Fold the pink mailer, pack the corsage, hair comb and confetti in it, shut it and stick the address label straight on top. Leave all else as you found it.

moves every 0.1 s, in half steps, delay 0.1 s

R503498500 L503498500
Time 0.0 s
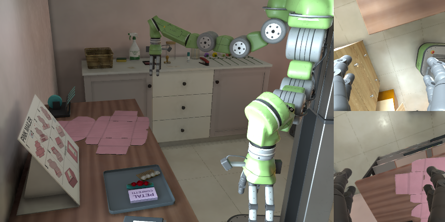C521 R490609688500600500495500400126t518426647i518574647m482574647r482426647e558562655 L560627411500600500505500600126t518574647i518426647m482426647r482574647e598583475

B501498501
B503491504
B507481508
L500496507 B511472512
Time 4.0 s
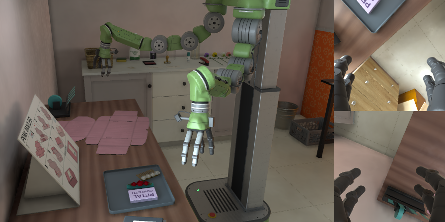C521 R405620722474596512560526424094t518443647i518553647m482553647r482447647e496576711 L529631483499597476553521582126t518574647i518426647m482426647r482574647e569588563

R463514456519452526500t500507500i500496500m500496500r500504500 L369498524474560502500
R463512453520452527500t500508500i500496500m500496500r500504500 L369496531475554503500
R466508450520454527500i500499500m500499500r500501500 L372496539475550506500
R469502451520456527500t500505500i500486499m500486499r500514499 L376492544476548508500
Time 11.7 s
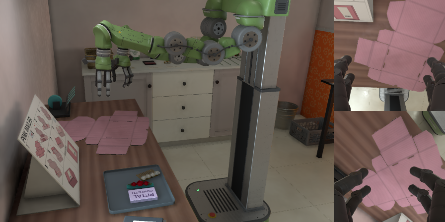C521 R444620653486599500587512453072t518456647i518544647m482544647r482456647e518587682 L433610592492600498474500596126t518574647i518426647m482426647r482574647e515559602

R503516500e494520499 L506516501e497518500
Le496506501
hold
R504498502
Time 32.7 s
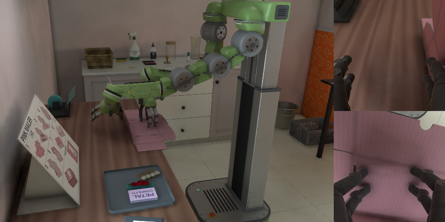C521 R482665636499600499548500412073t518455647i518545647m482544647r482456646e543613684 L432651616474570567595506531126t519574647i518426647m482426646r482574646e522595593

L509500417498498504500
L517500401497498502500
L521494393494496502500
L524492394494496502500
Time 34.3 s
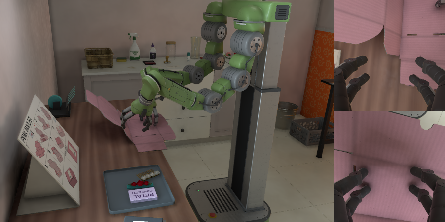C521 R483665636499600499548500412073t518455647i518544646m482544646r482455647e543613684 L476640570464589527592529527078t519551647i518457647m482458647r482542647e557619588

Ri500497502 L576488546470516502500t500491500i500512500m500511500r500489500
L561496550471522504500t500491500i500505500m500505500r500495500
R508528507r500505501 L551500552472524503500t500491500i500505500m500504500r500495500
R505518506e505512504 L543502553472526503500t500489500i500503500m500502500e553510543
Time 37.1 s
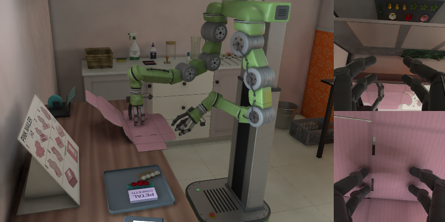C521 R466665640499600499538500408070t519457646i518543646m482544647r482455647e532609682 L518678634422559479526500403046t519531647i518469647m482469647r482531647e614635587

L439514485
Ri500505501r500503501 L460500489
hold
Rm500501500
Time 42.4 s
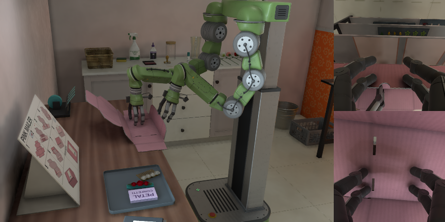C521 R466665641499600499538500407072t519456646i518544646m482544646r482456647e532609682 L505656630468594492525500403046t519531647i518469647m482469646r482533647e588634613

Lr500498499
hold
hold
L507500480502500496500t500497500i500503500m500502500r500497500
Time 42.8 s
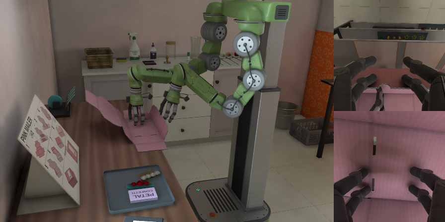C521 R466665641499600499538500407072t519456646i518544646m482544646r482456647e532609682 L505657630469595492525500403046t519531647i518469647m482469646r482531646e588634613

L515502457503500490500t500495500i500505500m500505500r500495500
L525504432504502485500t500495500i500505500
Rr500498501 L530504419504502482500t500495500i500505500m500505500r500495500
L530508412504500485500t500496500i500504500m500505500r500496500
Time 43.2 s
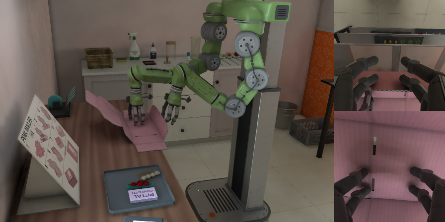C521 R466665641499600499538499407072t519456646i518544646m482544646r482456646e532609682 L510657618478598495524501403036t519526647i518474647m482473646r482526646e591632611

L527514411504500485500t500493498i500511497m500510498r500490498
Re506512501 L522520412502500486500t500499500i500502500m500501500r500499500e509484496
L518526410501500487500m500500501r500500501
L513528409501500487500t500502501r500503501
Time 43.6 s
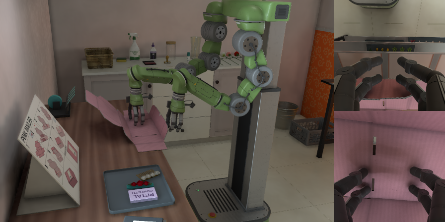C521 R466665641499600499538499407072t519456646i518544647m482544646r482456646e532609682 L516661599488599498524501403027t519522646i518479646m482478646r482522646e592630610

L502526414502500486500
Ri500510501 L480516438501508487500
L460506462499516491500
L452500475498532497500m500500499
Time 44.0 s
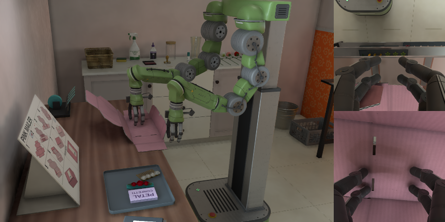C521 R466665641499600499538499407072t519456646i518544647m482544646r482456646e532609682 L514665586496600500520501402029t519523647i518478647m482477647r482523647e587629608

L456500480497546500500
Rr500498501 L457500485497554500500m500501499
L453498490497556500500
L446500497498552501500m500501500
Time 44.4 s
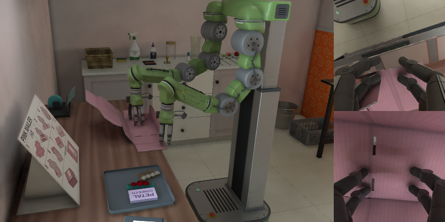C521 R466665641499600499538499407072t519456646i518544647m482544646r482456646e532609682 L503665582498600500481499402029t519523647i518478647m482477646r482523647e573628604

L440500506498536501500
L442498512499490498500
L448496513500442497500
L453494514502412499500
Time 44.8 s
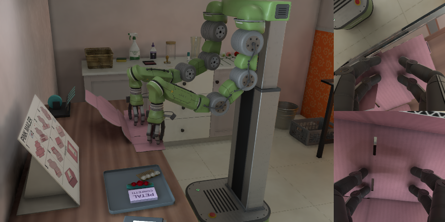C521 R466665640499600499538499407074t519456646i518546647m482544646r482455646e532609682 L492664583499600500484500401029t519523647i518478647m482478646r482523647e563626602

L464494519502406496500
L477492537500418497500
Ri500507501 L487488554500436500500m500499501
L497492564500458500500i500499500
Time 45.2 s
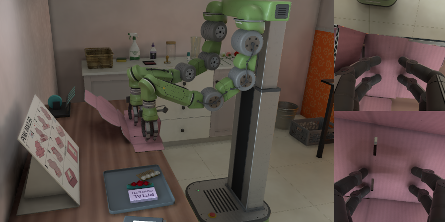C521 R466665640499600499538499407074t519456646i518546646m482544646r482455646e532609682 L486663590500600500542500409029t519523647i518478647m482478646r482523647e559621604

L504498564500478500500m500499500
Ri500506501r500500501 L510504562500504500500
L514508559500526500500i500498500
L517512550502538499500
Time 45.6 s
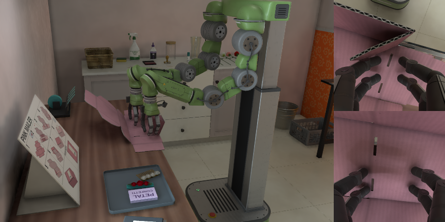C521 R466665640499600499538499407074t519456646i518546646m482544646r482455646e532609682 L487663602500600500545500411029t519523647i518478646m482477647r482523647e561620607

Ri500505501 L516512535502540499500
L510508517502526499500
Ri500504501 L504502505500510500500
L503502500500502500500i500497501
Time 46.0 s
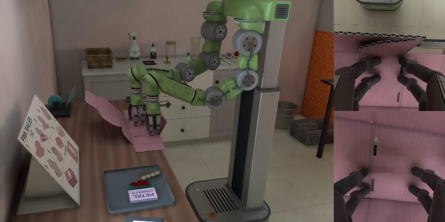C521 R466665640499600499538499408074t519456646i518546646m482544646r482456646e532609682 L490664608500600500525500403029t519523647i518478646m482477646r482523647e563622610

Ri500503501 L500502497
L494502485
L482498469i500497501
Ri500502501 L471492447i500498501
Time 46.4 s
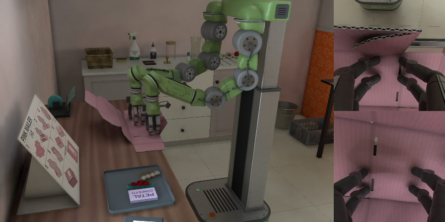C521 R466665640499600499538499408074t519456646i518546646m482544646r482455646e532609682 L489664606500600500524500403031t519523647i518476647m482477646r482523647e563622609

Rr500501501 L471492430i500499501
Rr500501501 L481492423i500501500
Ri500501502r500501502 L491492423
L499494434i500502499
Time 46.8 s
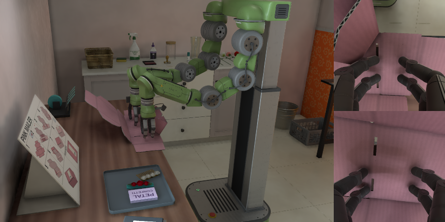C521 R466665640499600499538500408074t519456646i518546646m482544646r482455646e532609682 L484662590500600501524501403031t519523647i518476647m482477646r482523647e556620603

L499494451
Ri500501501 L498496474
Ri500501501r500502501 L499498491
Ri500500501
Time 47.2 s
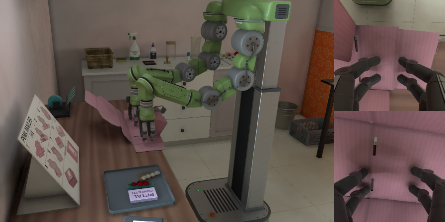C521 R466665640499600499538500408073t519456646i518545647m482544646r482455647e532609681 L484662583500600501524500403030t519523647i518477646m482477646r482523647e556619601

hold
Rr500503501
R508522504 L496500498500506500500
R501506502502504499500 L490502493500522503500
R494494512502506499500i500499501 L482502486502540506500
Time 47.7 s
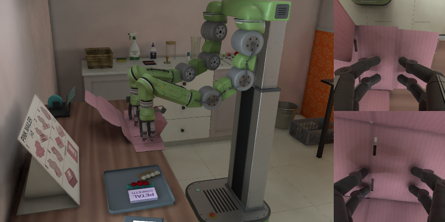C521 R466665640499600500538500408073t519456646i518545647m482544646r482455647e532609681 L483662582500600500521500402030t519523647i518477646m482477646r482523647e555619600

R487492547 L473502480501558509500
R488498565500502500500i500498500 L470500475500570510500
R499512546i500499499r500499499 L467500475500576507500
R506520518 L463502477501574502500
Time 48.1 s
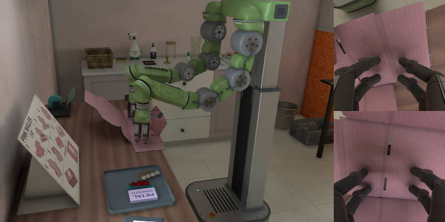C521 R464665648500600500536500407073t519456646i518545648m482544646r482458648e532609685 L478663578496600502484501401030t519523647i518477646m482477646r482523647e552620598

R511526505r500497499 L456504477504570492500
R511528505r500496500 L451506491502562486500
R511528505r500496500 L453504520502550486500
Ri500499501 L468502541
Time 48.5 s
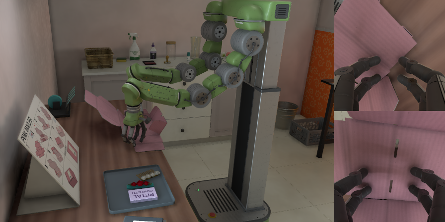C521 R464665649499600499536500407073t519455646i518544646m482544646r482458646e533610686 L468664575504600506435507424030t519523647i518477646m482477646r482523647e537610593

Rm500501501r500496501 L496498538496482501500
Ri500499502 L521500529493448508500
Rt500501501 L529502523494434512500
Rr500495501 L527500523495432511500
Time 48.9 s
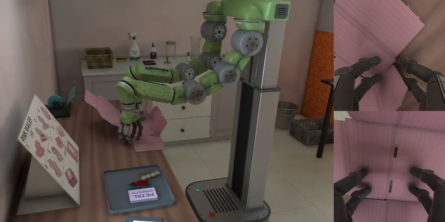C521 R464665649499600499536500407073t519456646i518544646m482544646r482458646e533610686 L467664581503600504444506418030t519523647i518477646m482477646r482523647e539612597

L523498525496430508500
R510528507t499502500r500495501 L518496531496430505500r500499500
L512492536500428503500
Rr500494501 L508488541500438500500
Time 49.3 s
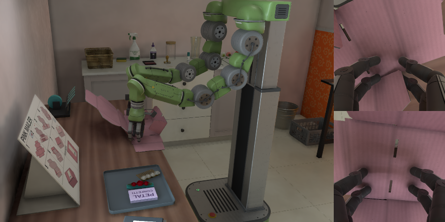C521 R464665649499600499535499406073t518455647i518544646m482543647r482457646e532610686 L472663587495600500497500400030t519523647i518477646m482477646r482525647e549618602

L508484549500462497500
L510484555502482496500r500497500
Ri500499502m500502500r500493501 L506486560
L499492560r500495499
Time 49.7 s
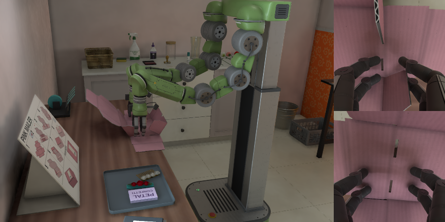C521 R464665649499600499535499406072t518456647i518544646m482543647r482457646e533610686 L474660597496600499522500403030t519523647i518477646m482477646r482525647e550616606

Rt500502500 L486498559
Ri500500502m500501500 L475502553502500499500
Rt501502500m500499500r500493501 L465506548506500501500r500496499
Rt501501500r500492501 L462510540508502501500
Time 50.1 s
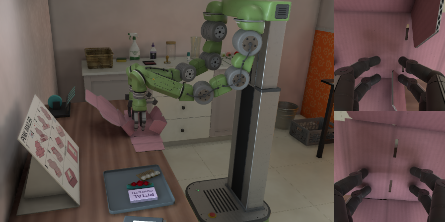C521 R464665649499600499535499406071t518456647i518544647m482545647r482457646e532610686 L470660609497600500523501403030t519523647i518477646m482477646r482524647e547614610

L466512528510502503500r500496499
L475510516507500502500
L488506507504500502500
hold
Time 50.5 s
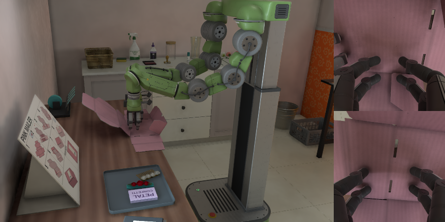C521 R464665649499600499535499406071t519457647i518544647m482544647r482457646e533610686 L464662614495600505522506403030t519523647i518477646m482477646r482521646e543613610

Rt500499500r500492501
L505498496r500499500
Ri500501501r500492501 L518492487494500499500r500501500
L530486473490500497500
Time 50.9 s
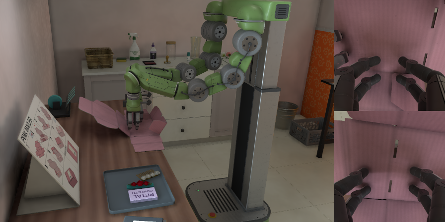C521 R464665649499600499536499407071t519456647i518544647m482544647r482457646e533610686 L465661613495600506522507403030t519523647i518477646m482477646r482520646e544614610

Rr500491501 L539484455490500497500
L538492443495500496500r500502500
L531514440498500494500
L520532453499500491500
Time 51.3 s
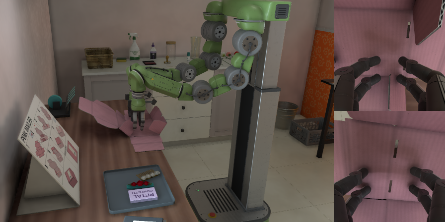C521 R464665649499600499536499407072t519456647i518544647m482544647r482456646e533610686 L473659603497600500522501402030t519523647i518477646m482477646r482522646e549615607

L510534476
L502526493
Rr500491501 L504522502
L506520505
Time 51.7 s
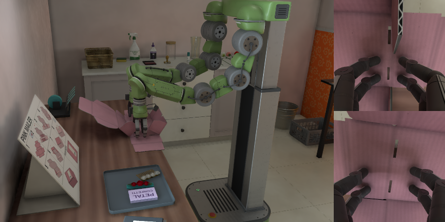C521 R464665649499600499535499407072t519456647i518544646m482544647r482456647e533610686 L475665598500600500522500402030t519523647i518477646m482477646r482523646e550617606

L509526506
L511530505
L511530505t500498500i500502500m500502500r500498500
Ri500502501r500490501 Lt500494499i500508499m500508498r500492498
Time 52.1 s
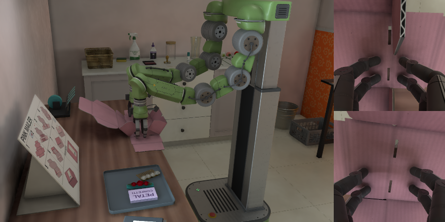C521 R464665649498600499536499407072t519456647i518544646m482544647r482456647e532610686 L475665598499600499522500402030t518523646i518477646m482477646r482523646e550617606

Lt500490497i500514496m500514496r500486496
Lt500487497i500517495m500517495r500484495
R508522507 Lt501490498i500511497m500509497r500491497
R501506509502502496500 Lt501504503i500489504m500489504r500512504
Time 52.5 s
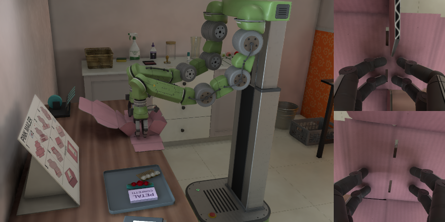C521 R464665649499600499536500407071t519456647i518543646m482544647r482456647e533610686 L475666597500600498521498402010t518518644i518492642m482492642r482508642e550617606

R499484518502504496500t500504500i500496501m500496500r500501500 Lt501507504m500485505r500515505
R506460538502508499500t500510500i500490500m500490500r500510500 Lt500508504
R508460534t500512500m500488500r500509499 Lt500508504i500489503m500489503r500510503
R506482515t500512500i500488499m500488500r500510499 Li500489503m500489503r500509502
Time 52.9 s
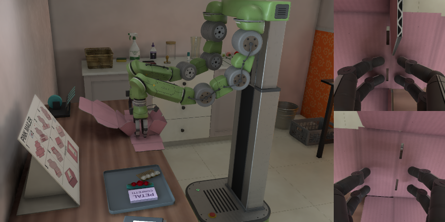C521 R465660655499600500532500405060t519462647i518538647m482539647r482458647e533609687 L475666598500600498521498402022t519521645i518483645m482483645r482518645e550617606

Rt500512500i500487500m500488500r500511500 Lt500506503i500489503m500490503r500508502
R499500498t500505500i500489500m500490500r500512500 Li500490503m500490503r500508502
Rt500505500i500495500m500495500r500512500 Li500490503
Ri500498499r500502499 L500500500500500500500i500490503m500490503
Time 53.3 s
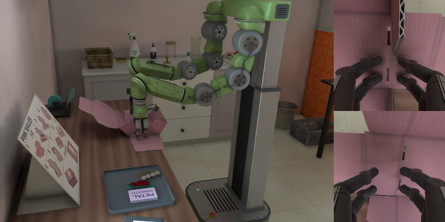C521 R465659656500600500532500405035t519474647i518525647m482526647r482470647e534608688 L475665598500600499522499402026t518522646i518480645m482480646r482522646e550617606

Rt500506499i500495499m500495499r500504499 Lt500507503i500489503m500489503
Rt500505499i500494499m500494499 Lt500504501r500502501
Rr500503499 Lt500497499i500496501m500495501r500497499
Rt500502499i500496499m500496499r500503499 Lt500496498i500497501m500496501r500496499
